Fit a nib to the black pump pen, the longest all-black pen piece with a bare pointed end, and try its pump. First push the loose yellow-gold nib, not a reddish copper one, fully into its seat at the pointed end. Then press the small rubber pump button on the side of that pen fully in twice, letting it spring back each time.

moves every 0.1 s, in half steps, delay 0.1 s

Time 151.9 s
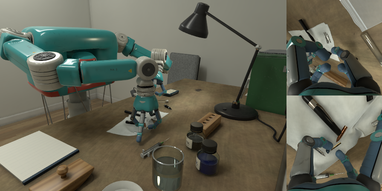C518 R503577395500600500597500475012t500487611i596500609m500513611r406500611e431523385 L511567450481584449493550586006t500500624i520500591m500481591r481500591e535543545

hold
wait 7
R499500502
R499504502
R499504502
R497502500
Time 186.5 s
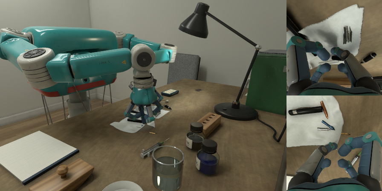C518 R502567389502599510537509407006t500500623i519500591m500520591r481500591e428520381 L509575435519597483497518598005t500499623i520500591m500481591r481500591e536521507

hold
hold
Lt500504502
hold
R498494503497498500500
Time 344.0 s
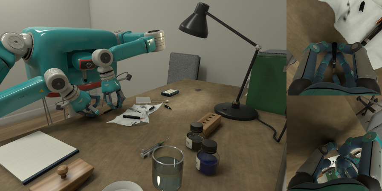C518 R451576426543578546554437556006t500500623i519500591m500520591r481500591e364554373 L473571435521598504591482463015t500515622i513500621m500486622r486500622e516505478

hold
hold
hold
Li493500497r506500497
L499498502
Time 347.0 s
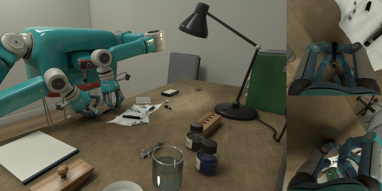C518 R451576426543578546554437556006t500500623i519500591m500520591r481500591e364554373 L471571437521598505593482469015t500514622i513500621m500486622r486500622e515505478

L493498509500486500500
L493498509500486500500i494501497m499507496
L494496508500488500500i494501497m499507496
L495496506500492500500i494501497m499507496
L496498505500496500500i494501497m499506497r507501497
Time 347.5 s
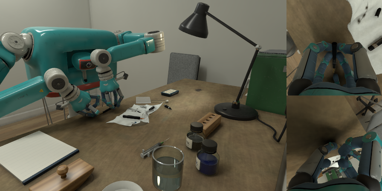C518 R451576426543578546554437556006t500500623i519500591m500520591r481500591e364554373 L470571439520598508596482481015t500515622i513500621m500486622r486500622e515506478

L498498503500498500500i494501497m499506497
Li494501497m499506497
Li494501497m499507497
Li494501497m499507497
Li494501497m499507497r507501496
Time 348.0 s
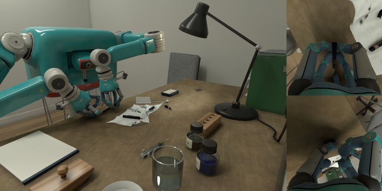C518 R451576426543578546554437556006t500500623i519500591m500520591r481500591e364554373 L470571440520598508597482483015t500514622i514500621m500486622r486500622e515506478

Li494501497m499507496r507501496
Li494501497m499507496r507501496
Li494501497m499507497r507501497
Li494501497m499506497r507501497
Li494501497m499506497r507501497
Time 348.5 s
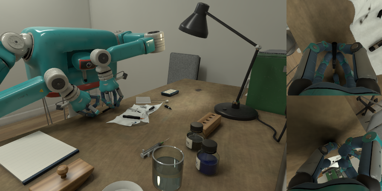C518 R451576426543578546554437556006t500500623i519500591m500520591r481500591e364554373 L470571440520598508597482483015t500514622i514500621m500486621r486500622e515506478

Li494501497m499507497r507501497
Li494501497m499507497r507501497
Li494501497m499507497r507501497
Li494501498m499507497r507501497
Li494501498m499507497r507501497
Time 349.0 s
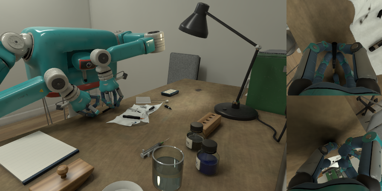C518 R451576426543578546554437556006t500500623i519500591m500520591r481500591e364554373 L470571440520598508597482483015t500514622i514500621m500486622r486500622e515506478

Li494501498m499507497r507501497
Li494501497m499507497r507501497
Li494501497m499507497r507501497
Li494501497m499507497r507501497
Li494501497m499507497r507501497
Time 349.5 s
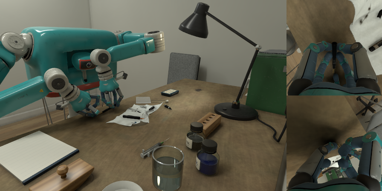C518 R451576426543578546554437556006t500500623i519500591m500520591r481500591e364554373 L470571440520598508597482483015t500514622i514500622m500486622r486500622e515506478

Li494501497m499507496r507501497
R497496498 Li494501497m499507496r507501497
R494494498 Li494501497m499507496r507501497
R490496503 Li494501497m499506497r507501497
R489498507 Li494501497m499506497r507501497
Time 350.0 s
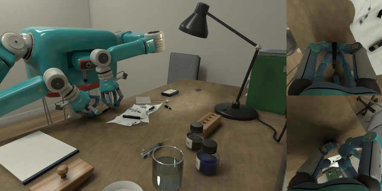C518 R450576426543578546554437556006t500500623i519500591m500520591r481500591e363553372 L470571440520598508597482483015t500514622i514500622m500486622r486500622e515506478

R495500506 Li494501497m499506497r507501497
R499500504 Li494501497m499507497r507501497
Li494501497m499507497r507501497
Li494501497m499507497r507501497
Li494501497m499507497r507501497
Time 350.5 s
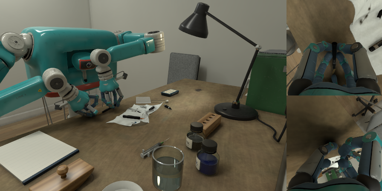C518 R449576427543578546554437556006t500500623i519500591m500520591r481500591e363554373 L470571440520598508597482483015t500514622i514500622m500486622r486500622e515506478

Li494501497m499507497r507501497
R499498502 Li494501497m499507497r507501497
Li494501497m499507496r507501496
Li494501497m499507496r507501496
Li494501497m499507496r507501496
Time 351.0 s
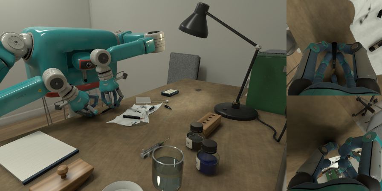C518 R449576427543578546554437556006t500500623i519500591m500520591r481500591e363554373 L470571440520598508597482483015t500514622i514500622m500486622r486500622e515506478

Li494501497m499506497r507501497
Lt500495498i494501497m499506497r507501497
Li494501497m499506497r507501497
Li494501497m499506497r507501497
Li494501497m499507497r507501497
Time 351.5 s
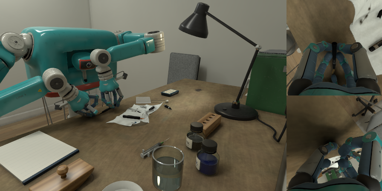C518 R449576427543578546554437556006t500500623i519500591m500520591r481500591e363554373 L470571440520598508597482483015t500514622i514500622m500486622r486500622e515506478

Li494501497m499507497r507501497
L499498502i494501498m499507497r507501497
L498498503i494501498m499507497r507501497
Li494501498m499507497r507501497
L498498503i494501497m499507497r507501497
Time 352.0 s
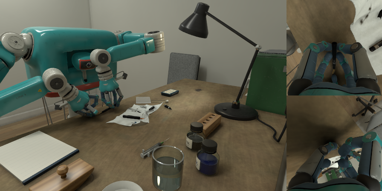C518 R449576427543578546554437556006t500500623i519500591m500520591r481500591e363554373 L469571440520598508597482483015t500514622i514500622m500486622r486500622e515506478

Li494501497m499507497r507501497
Li494501497m499507497r507501497
Li494501497m499507497r507501497
L499496502i494501497m499507497r507501497
Li494501497m499507497r507501497
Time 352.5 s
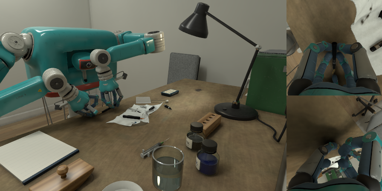C518 R449576427543578546554437556006t500500623i519500591m500520591r481500591e363554373 L469572440520598508597482483015t500514622i514500622m500486622r486500622e515506478

Li494501497m499507497r507501497
Li494501497m499507497r507501497
Li494501497m499507496r507501497
R500494500 Li494501497m499507496r507501497
R499490502 Li494501497m499507496r507501497
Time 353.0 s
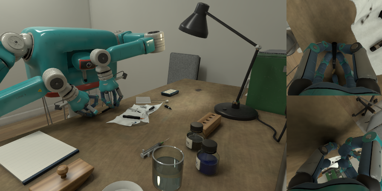C518 R449576427543578546554437556006t500500623i519500591m500520591r481500591e363554373 L469571440520598508597482483015t500514622i514500622m500486622r486500622e515506478

R495492506 Li494501497m499506497r507501497
R491496508 Li494501497m499506497r507501497
R493500505 Li494501497m499506497r507501497
Li494501497m499507497r507501497
R499500502 Li494501497m499507497r507501497
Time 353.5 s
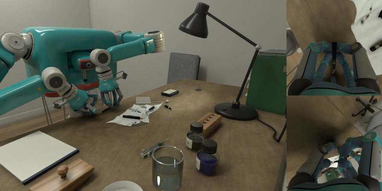C518 R448575428543578546554437557006t500500623i519500591m500520591r481500591e362554373 L469571440520598508597482483015t500514622i514500622m500486622r486500622e515506478

Li494501497m499507497r507501497
Li494501497m499507497r507501497
Li494501497m499507497r507501497
Li494501498m499507497r507501497
Li494501498m499507497r507501497
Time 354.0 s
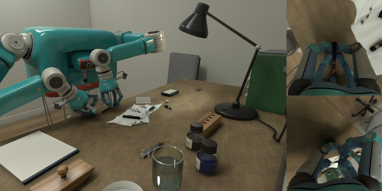C518 R448575428543578546554437556006t500500623i519500591m500520591r481500591e362554373 L469571440520598508597482483015t500514622i514500622m500486622r486500622e515506478

Li494501498m499507497r507501497
R502498501 Li494501497m499507497r507501497
Li494501497m499507497r507501497
R500500503 Li494501497m499507497r507501497
R499500502 Li494501497m499507497r507501497
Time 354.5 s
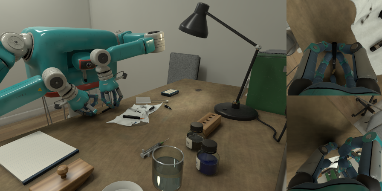C518 R448576428543578546554437556006t500500623i519500591m500520591r481500591e363554373 L469571440520598508597482483015t500514622i514500622m500486622r486500622e515506478

Li494501497m499507497r507501497
Li494501497m499507496r507501497
Li494501497m499507496r507501497
Li494501497m499507496r507501497
Li494501497m499506497r507501497
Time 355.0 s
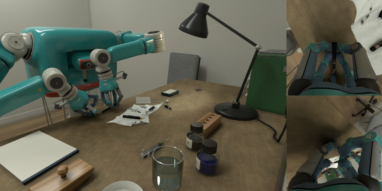C518 R448576428543578546554437556006t500500623i519500591m500520591r481500591e363554373 L469571440520598508597482483015t500514622i514500622m500486622r486500622e515506478

Li494501497m499506497r507501497
Li494501497m499506497r507501497
Li494501497m499507497r507501497
Li494501497m499507497r507501497
Li494501497m499507497r507501497
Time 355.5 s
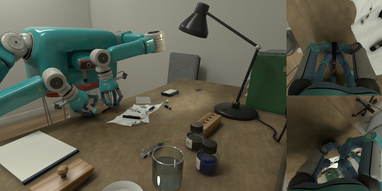C518 R448576428543578546554437556006t500500623i519500591m500520591r481500591e362554373 L469571440520598508597482483015t500514622i514500622m500486622r486500622e515506478

Li494501497m499507497r507501497
L499496502i494501497m499507497r507501497
Li494501497m499507497r507501497
L498496503i494501497m499507496r507501496
Li494501497m499507496r507501496
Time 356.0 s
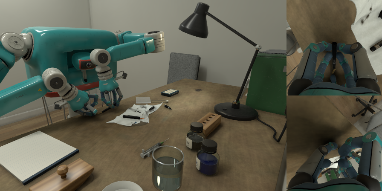C518 R448576428543578546554437556006t500500623i519500591m500520591r481500591e362554373 L469571440520598508597482483015t500514622i514500622m500486622r486500622e515506478

L498496503i494501498m499507497r507501497
Li494501497m499506497r507501497
Li494501497m499506497r507501497
Li494501497m499507497r507501497
Li494501497m499507497r507501497
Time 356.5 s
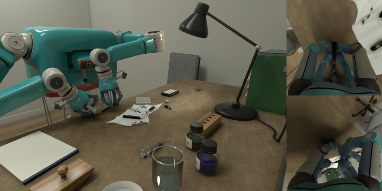C518 R448576428543578546554437556006t500500623i519500591m500520591r481500591e362554373 L469571441520598508597482483015t500514622i514500622m500486622r486500622e516506478

Li494501497m499507497r507501497
Li494501497m499507497r507501497
Li494501497m499507497r507501497
Li494501498m499507497r507501497
Li494501498m499507497r507501497
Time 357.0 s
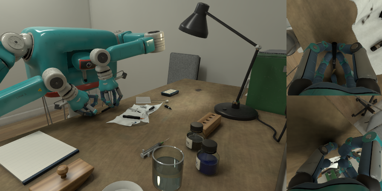C518 R448576428543578546554437556006t500500623i519500591m500520591r481500591e363554373 L469571441520598508597482483015t500514622i514500622m500486622r486500622e516506478

Li494501498m499507497r507501497
Li494501497m499507497r507501497
Li494501497m499507497r507501497
Li494501497m499507497r507501497
Li494501497m499507496r507501497
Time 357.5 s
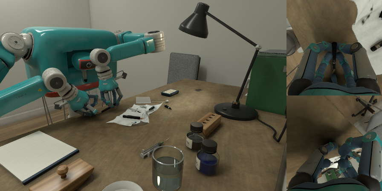C518 R448576428543578546554437556006t500500623i519500591m500520591r481500591e363554373 L469571441520598508597482483015t500514622i514500622m500486622r486500622e516506478

Li494501497m499507496r507501497
Li494502497m499507496r507501497
L499500502i494502497m499507497r507502497
Li494502497m499507497r507502497
L500500500i494502497m499506497r507502497
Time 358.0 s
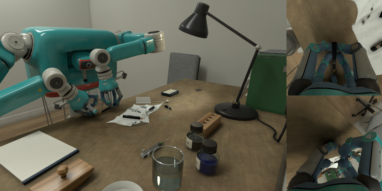C518 R448576428543578546554437556006t500500623i519500591m500520591r481500591e363554373 L469571441520598508597482483015t500514622i514500622m500486622r486500622e516506478

R499498502 L502500501i494502497m499507497r507502497
L502500504i494502497m499507497r507502497
L503498505i494502497m499507497r507502497
L505496504i494502497m499507497r507502497
L503496502i494502497m499507497r507502497
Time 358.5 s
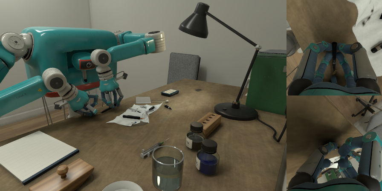C518 R448576428543578546554437556006t500500623i519500591m500520591r481500591e362554373 L470572441520598508597482483015t500514622i514500622m500486622r486500622e516506479

R500498500 L502498504i494502497m499507496r507502497
Li494502497m499507496r507502497
Li494502497m499507496r507502497
Li494502497m499506497r507502497
Li494502497m499506497r507502497
R499498502 L499496502i494502497m499506497r507502497
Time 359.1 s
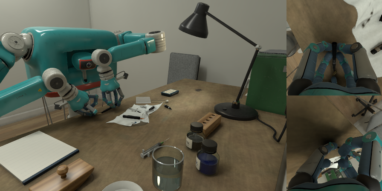C518 R448576428543578546554437556006t500500623i519500591m500520591r481500591e362554373 L470572442520598508597482483015t500514622i514500622m500486622r486500622e517506479

L499490504500496500500i494502497m499507497r507502497
L499484507500492500500i494502497m499507497r507502497
L500486503500488500500i494502498m499507497r507502497
L501490496500484500500i494502498m499507497r507502497
L501496493500484500500i494502498m499507497r507502497
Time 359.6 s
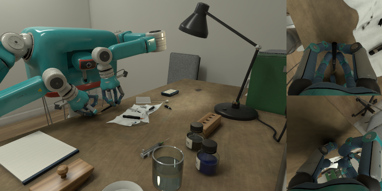C518 R448576428543578546554437556006t500500623i519500591m500520591r481500591e362554373 L470570442519598510598482490015t500514622i514500622m500486622r486500622e517505480

L499500492500486500500i494502497m499507497r507502497
L499504494500490500500i494502497m499507497r507502497
L498506499i494502497m499507497r507502497
L496504502i494502497m499507497r507502497
L495500503i494502497m499507497r507502497
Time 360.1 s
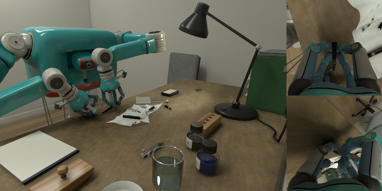C518 R448576428543578546554437556006t500500623i519500591m500520591r481500591e362554373 L470571441518598511598482499015t500514622i514500622m500486622r486500622e516506479

L497498508i494502497m499507497r507502497
L498498509i494502497m499507497r507502497
L499498507i494502497m499507496r507502497
L497498508i494502497m499507496r507502497
L497498508i494502497m499507496r507502497
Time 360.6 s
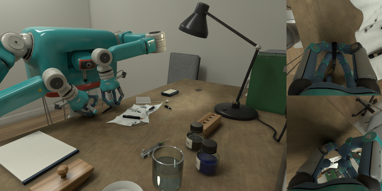C518 R448576428543578546554437556006t500500623i519500591m500520591r481500591e362554373 L470571442518598511598482499015t500514622i514500622m500486622r486500622e517506479

L497498508i494502497m499506497r507502497
L497498508i494502497m499506497r507502497
L495496506i494502497m499506497r507502497
L496496505i494502497m499507497r507502497
L496498505i494502497m499507497r507502497
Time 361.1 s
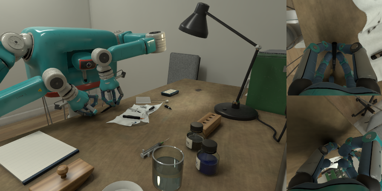C518 R448576428543578546554437556006t500500623i519500591m500520591r481500591e362554373 L469571444518598511598482499015t500514622i514500622m500486622r486500622e517506479

L498498503i494502497m499507497r507502497
Li494502497m499507496r507502496
Li494502497m499507496r507502496
Li494502497m499507496r507502496
Li494502497m499506497r507502497
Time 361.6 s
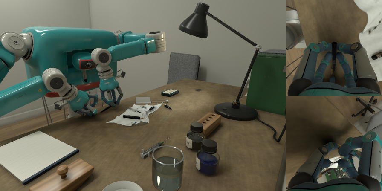C518 R448576428543578546554437556006t500500623i519500591m500520591r481500591e362554373 L469571444518598511598482499015t500514622i514500622m500486622r486500622e517506479

L502496501i494502497m499506497r507502497
L504494501i494502497m499506497r507502497
R499494502 L506494505498506499500i494502497m499506497r507502497
R499492502 L510496510498512499500i494502497m499506497r507502497
R500492500 L509500507500514500500i494502497m499506497r507502497
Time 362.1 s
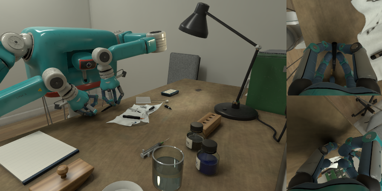C518 R448576428543578546554437556006t500500623i519500591m500520591r481500591e363554373 L470570445518598510598482495015t500514622i514500622m500486622r486500622e518506480

R500492500 L508502503500512500500i494502497m499506497r507502497
R498494503 L502502501500508500500i494502497m499506497r507502497
R497496508 L499502502500506500500i494502497m499506497r507502497
R497498508 L497500500i494502497m499506497r507502497
R498500503 Li494502497m499506497r507502497
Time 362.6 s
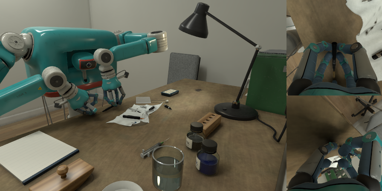C518 R448575429543578546554437556006t500500623i519500591m500520591r481500591e363554373 L471571446519598509597482487015t500514622i514500622m500486622r486500622e519506481

R499500502 Li494502497m499506497r507502497
R499502502 Li494502497m499506497r507502497
R499502502 Li494502497m499506497r507502497
R500502500 Li494502497m499506497r507502497
Li494502497m499506497r507502497
